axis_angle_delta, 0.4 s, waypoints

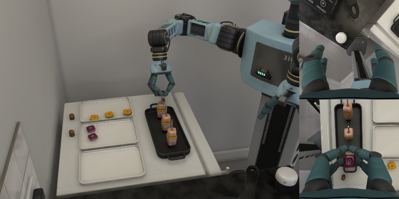R 371 -333 148, 24 33 -91, 81 -59 0, 0, tips 19 -9 128, 19 6 126, -19 22 131, -19 -21 130. L 398 164 284, 0 0 -100, 0 -100 0, 112, tips 19 66 131, 19 -66 131, -19 -66 131, -19 66 131. Base. Camera 1164 384 837, -59 -59 -56, -70 71 -1

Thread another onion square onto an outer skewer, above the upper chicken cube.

right position: 0.1 0.0 1.3; rotation: 0.95 0.29 -0.14 0.2; gripper: 3.7; thumb: 0.0 -1.8 0.3; index: 0.0 2.1 0.5; middle: 0.0 0.5 0.0; ring: 0.0 -0.7 0.0
left position: 0.0 -0.1 0.0
base: 0.0 0.0 0.0
